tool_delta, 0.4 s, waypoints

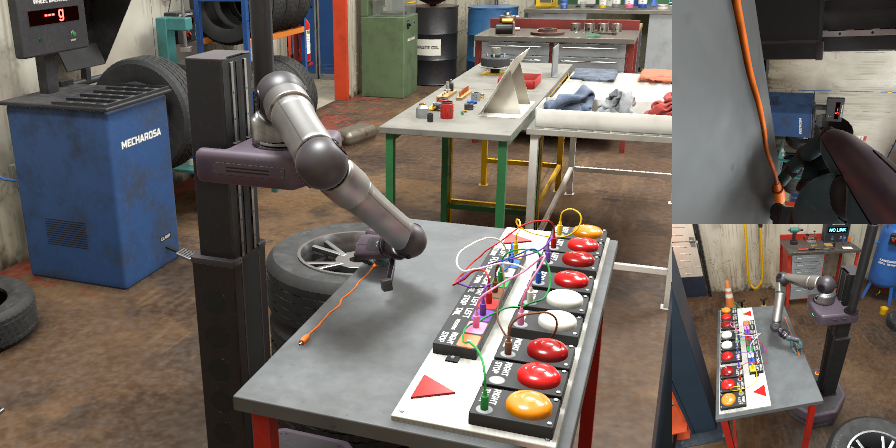R 81 754 1875, 21 63 74, -92 -13 37, 8, tips 10 31 124, 15 63 125, 7 43 74, -10 40 66, -21 39 60. Base. Camera 764, -1 33 94, 100 2 0

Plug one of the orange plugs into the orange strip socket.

R505499504500500499493t505508500i501493500m500500500r500500499l500500500 B500500499
